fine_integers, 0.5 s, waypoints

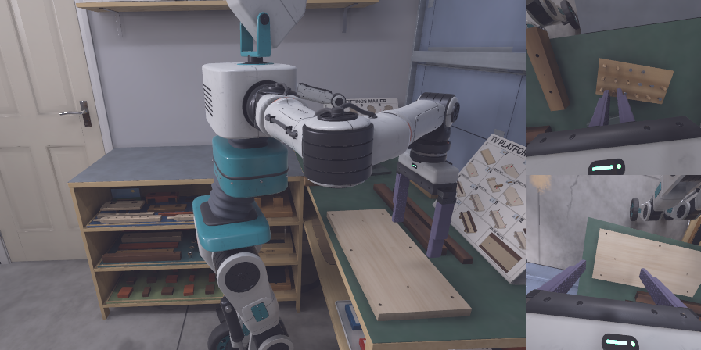R 297 -420 171, 0 0 -100, 16 99 0, 128. L 539 384 63, -1 0 -100, 23 97 0, 17. Base. Camera -174 -910 542, 25 90 -36, 96 -28 -2
29735,-42004,17102,-2597,-31303,18,12800,53901,38443,6306,-3561,-31165,67,1683,0,0,0

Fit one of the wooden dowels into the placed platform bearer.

29744,-41995,17104,-2597,-31301,21,12800,53934,38431,4675,-3566,-31174,69,0,0,-1,-3
